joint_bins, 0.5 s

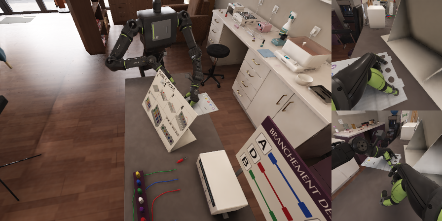R joints 45 48 -62 124 31 -56 93, 461 -62 83, 7 63 -77, 99 -10 1, 30, tips 16 16 107, 16 78 107, 6 43 74, -10 40 66, -22 39 60. L joints 54 0 -43 47 51 -43 30, 660 -70 12, -6 -60 -80, -99 10 0, 62, tips 17 6 125, 15 -99 126, 6 -43 74, -10 -40 66, -21 -39 60. Torso joints 441. Base. Camera 1287 -508 842, -59 27 -76, 42 91 0

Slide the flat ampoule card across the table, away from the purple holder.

128 128 128 128 128 128 128 78 128 128 128 128 128 128 128 128 128 128 128 128 128 128 128 101 153 119 199 99 111 175 127 129 120 129 128 136 130 128 128 126 128 128 126 129 128 126 128 128 128 128
